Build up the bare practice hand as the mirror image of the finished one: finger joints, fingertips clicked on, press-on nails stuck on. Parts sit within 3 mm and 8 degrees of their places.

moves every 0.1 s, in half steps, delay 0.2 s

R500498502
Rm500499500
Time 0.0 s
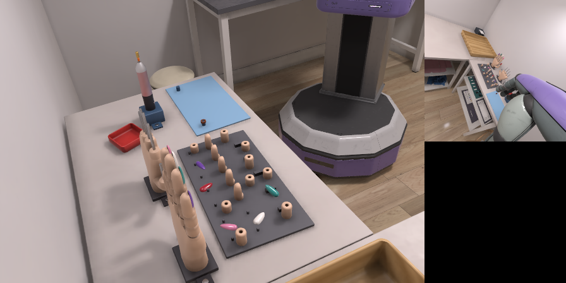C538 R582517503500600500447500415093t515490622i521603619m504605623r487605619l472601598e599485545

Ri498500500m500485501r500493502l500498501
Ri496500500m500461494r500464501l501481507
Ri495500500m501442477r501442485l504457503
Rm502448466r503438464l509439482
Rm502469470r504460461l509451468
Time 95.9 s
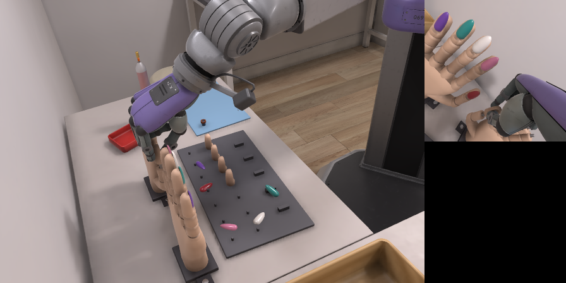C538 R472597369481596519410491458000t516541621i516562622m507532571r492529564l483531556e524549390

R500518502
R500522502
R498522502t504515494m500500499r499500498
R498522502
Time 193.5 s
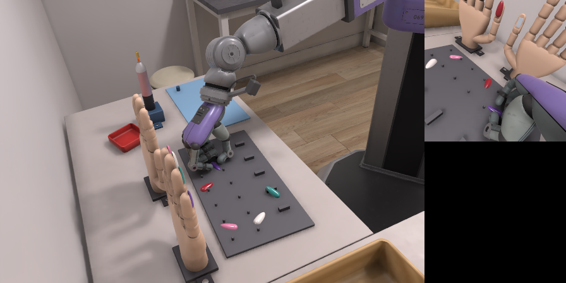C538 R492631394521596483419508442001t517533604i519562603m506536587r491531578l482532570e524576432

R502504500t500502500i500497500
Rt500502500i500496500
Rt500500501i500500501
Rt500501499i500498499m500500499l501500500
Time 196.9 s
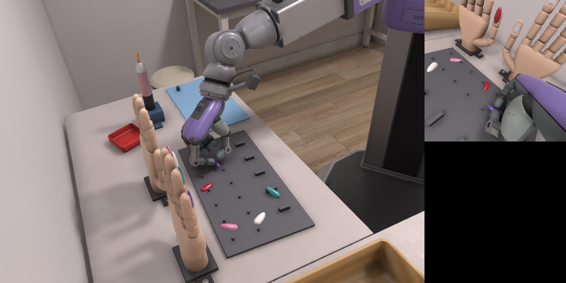C538 R492628394522596484419509442000t518537604i519557603m507533578r491530570l482531563e524574432

R500492502498504502500
R500486502493508503500
R496482501489514506500
R491480503483520508500
R488478502478526509500
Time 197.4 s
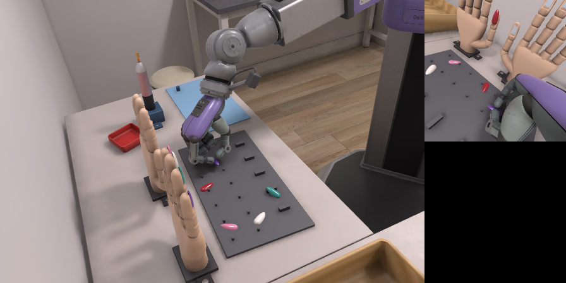C538 R492627394520596481417507444000t518537604i519557603m507533578r491530570l482531563e525573433

R486476502476528511500
R484476502474530512500
R483476504474530512500
R483476504472530510500
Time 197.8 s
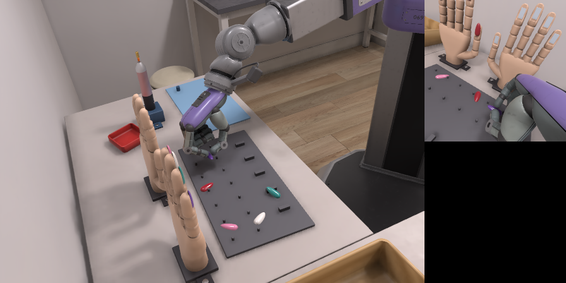C538 R489623394510593466409495459000t518537604i519557603m507533578r491530570l482531563e530574436

R486478502472530510500
R486478502472530510500
R484476502470528510500
R484476502470526510500
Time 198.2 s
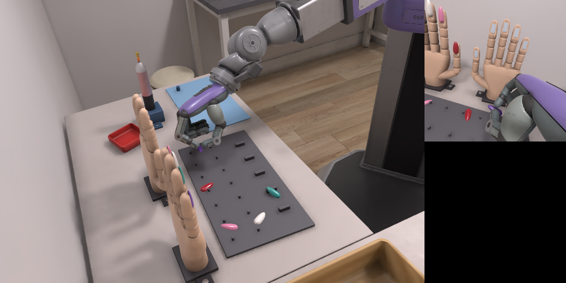C538 R485618394495585448403482481000t518537604i519557603m507533578r491530570l482531563e536576439

R486478502470528510500
R486476502470528510500
R486474502470526510500
R486476502470526510500
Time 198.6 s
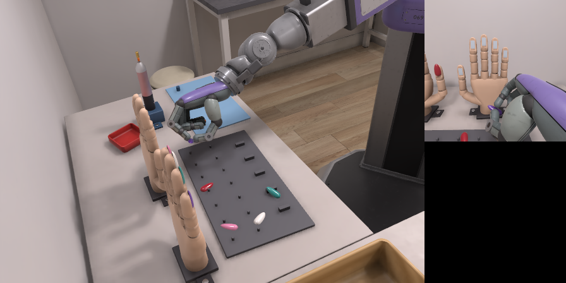C538 R481613394478572434403475505000t518537604i519557603m507533578r491530570l482531563e540579439

R486476502468526511500
R486474502468526511500
R488474502468524511500
R487476504468522511500
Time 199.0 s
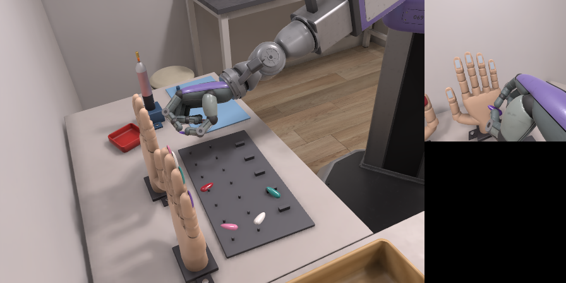C538 R477607394461555426408472528000t518537604i519557603m507533578r491530570l482531563e543583436

R488474502468522511500
R488472502468522513500
R490474502468524513500
R490474502468522513500
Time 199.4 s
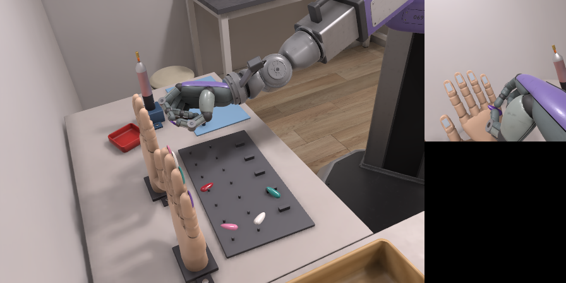C538 R474601394445534424416474549000t518537604i519557603m507533578r491530570l482531563e545586432

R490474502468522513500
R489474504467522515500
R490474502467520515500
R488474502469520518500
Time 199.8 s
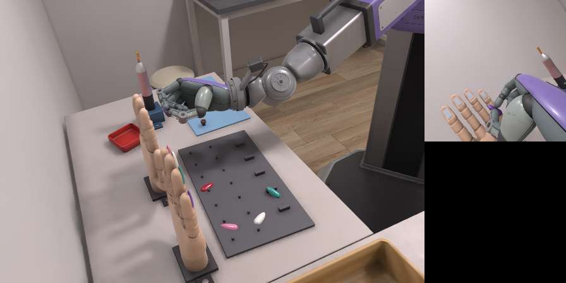C538 R471595395431511428428480566000t518537604i519557603m507533578r491530570l482531563e545590426

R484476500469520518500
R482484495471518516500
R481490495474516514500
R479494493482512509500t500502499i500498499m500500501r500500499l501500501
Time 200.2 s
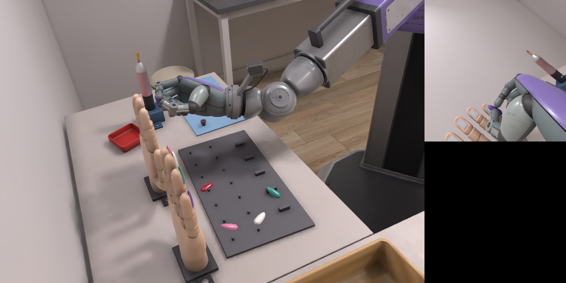C538 R468589395422488439440489579000t518537604i519557603m507533578r491530570l482531563e542593418

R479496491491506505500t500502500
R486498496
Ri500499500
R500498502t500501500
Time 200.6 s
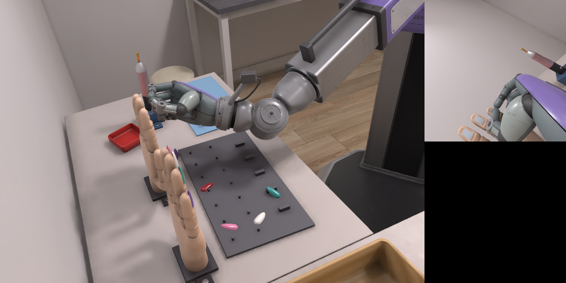C538 R464588394418475448447496585000t518539603i520554602m507533578r492530570l482531563e537596410

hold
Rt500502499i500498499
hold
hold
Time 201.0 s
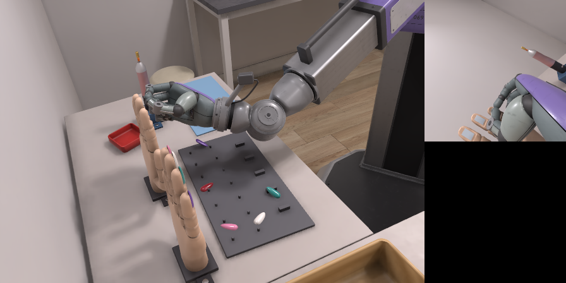C538 R463588394418475448447496585000t518540603i520553602m507533578r492530570l483531563e536596410

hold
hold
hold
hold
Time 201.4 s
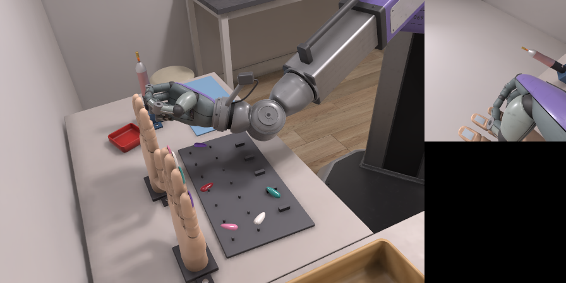C538 R463588394418475448447496585000t518541603i520553602m507533578r492530570l483531563e536596410

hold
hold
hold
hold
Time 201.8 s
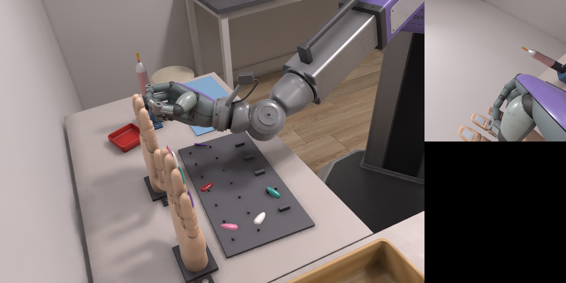C538 R463588394418475448447496585000t518541603i520553602m507533578r492530570l483531563e536596410

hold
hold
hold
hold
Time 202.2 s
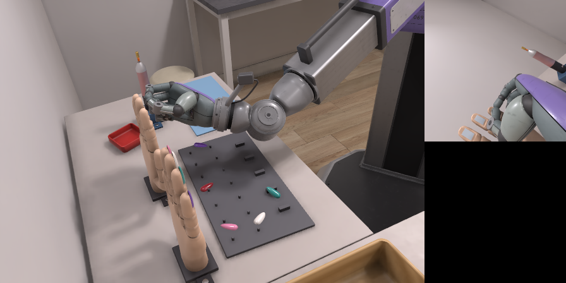C538 R463588394418475448447496585000t518541603i520553602m507533578r492530570l483531563e536596410

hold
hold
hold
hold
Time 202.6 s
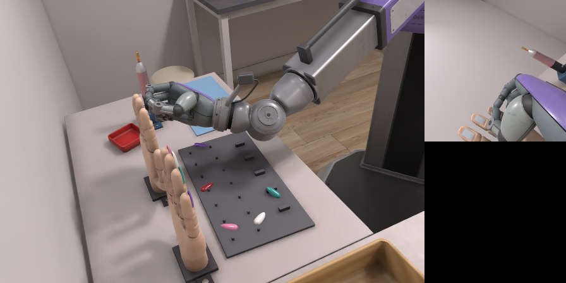C538 R463588394418475448447496585000t518541603i520553602m507533578r492530570l483531563e536596410

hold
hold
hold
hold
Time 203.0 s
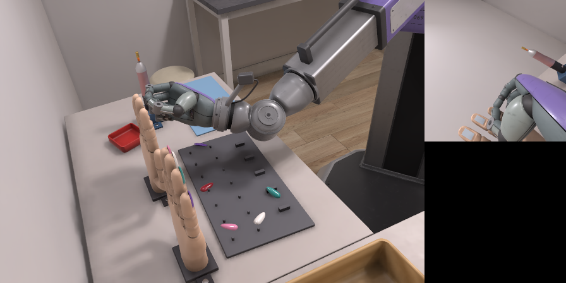C538 R463588394418475448447496585000t518541603i520553602m507533578r492530570l483531563e536596410

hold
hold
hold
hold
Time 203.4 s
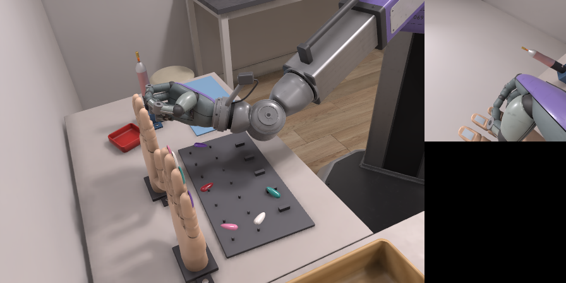C538 R463588394418475448447496585000t518541603i520553602m507533578r492530570l483531563e536596410

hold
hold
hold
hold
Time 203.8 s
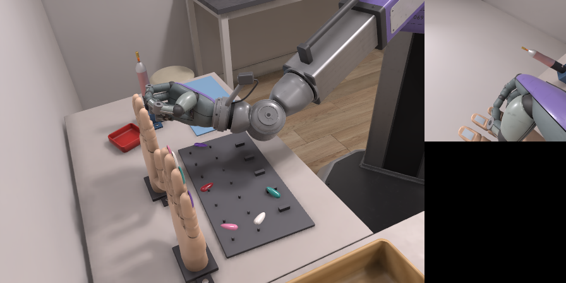C538 R463588394418475448447496585000t518541603i520553602m507533578r492530570l483531563e536596410

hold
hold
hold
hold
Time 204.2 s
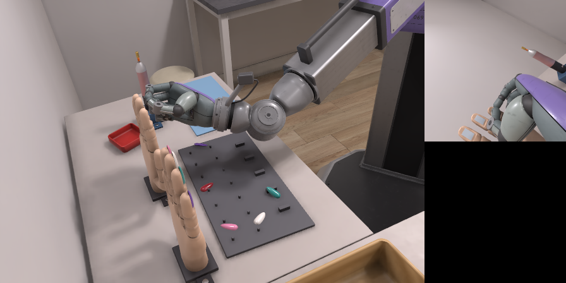C538 R463588394418475448447496585000t518541603i520553602m507533578r492530570l483531563e536596410

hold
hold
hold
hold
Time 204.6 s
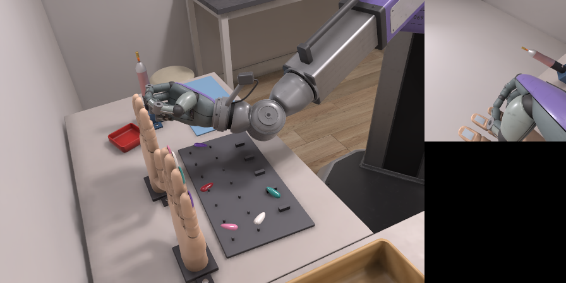C538 R463588394418475448447496585000t518541603i520553602m507533578r492530570l483531563e536596410

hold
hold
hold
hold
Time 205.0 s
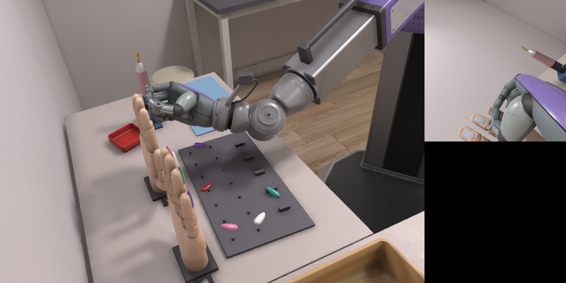C538 R463588394418475448447496585000t518541603i520553602m507533578r492530570l483531563e536596410

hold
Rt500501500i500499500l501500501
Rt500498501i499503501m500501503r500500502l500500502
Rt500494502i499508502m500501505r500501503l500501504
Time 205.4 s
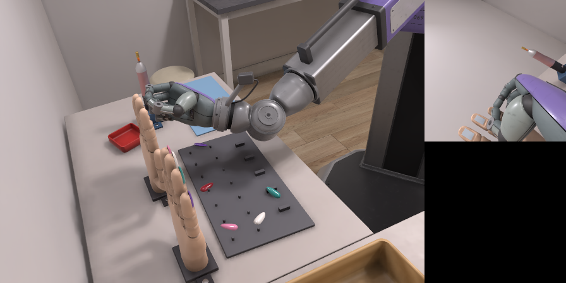C538 R463588394418475448447496585000t518541603i520553602m507533578r492530570l483531563e536596410

Rt500492502i499510502m500501506r500501503l500502505
Rr500501503
Rt500497500i499504501m499501503r500501503
Rt500499499r500501503l500500502
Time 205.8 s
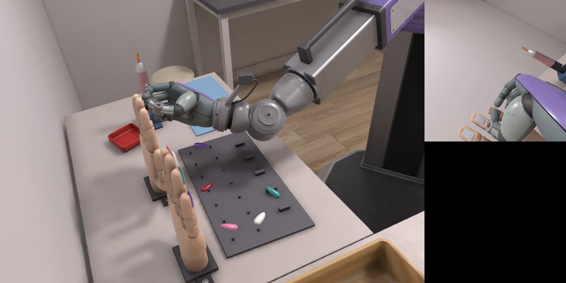C538 R463588394418475448447496585000t517536604i519560604m507534583r492530574l482532566e536596410

Rm500501502
R504498503m500502501
R509492505501502496500l500500502
R517490509501504490500
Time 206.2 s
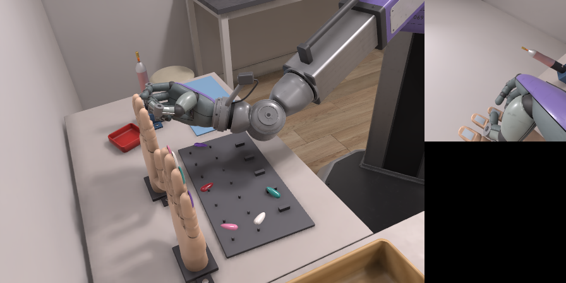C538 R463588394418475448447496585002t518533604i518564605m506535586r492532577l482532569e536596410

R523496511501506482500
R524508514502508474500
R526514514503512468500
R526518514505512464500
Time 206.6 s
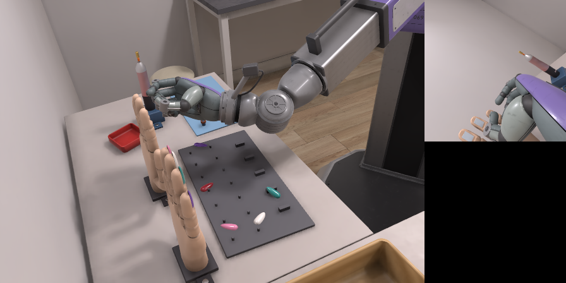C538 R466587396415483451450500587002t518533604i518564605m506537586r492532578l482532570e540592411

R526522514506512462500
R524524514504512462500
R523524511504514462500
R520524513504514462500
